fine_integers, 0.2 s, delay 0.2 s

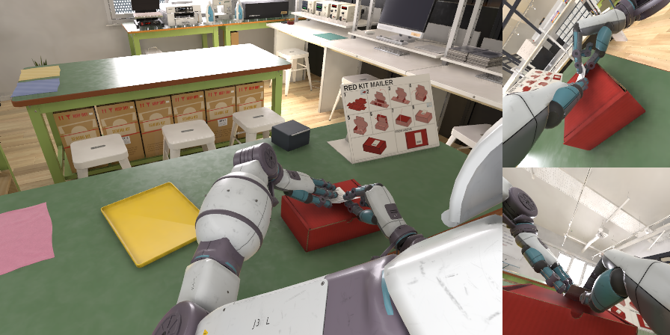R 589 -116 108, 88 -3 -46, 44 -24 86, 0, tips 22 50 152, 25 65 155, 9 55 79. L 682 -3 54, 22 -13 -97, 13 99 -10, 35, tips 72 -128 91, 35 -177 120, 6 -190 126. Base. Camera 54 486 685, 75 -41 -53, -48 -88 -1
58859,-11608,10819,17792,13590,10434,0,2154,4951,15243,2544,6474,15454,883,5468,7901,68197,-322,5365,1750,29001,-1672,3521,7245,-12787,9136,3548,-17722,12003,627,-18976,12572,0,0,0

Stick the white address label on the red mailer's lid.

58867,-11612,10793,17796,13594,10437,0,2356,5953,14943,2644,5472,15153,883,5568,7801,68185,-277,3829,1774,28995,-1512,3379,7217,-12798,9134,3946,-17833,11724,625,-18966,12584,3,-11,-1
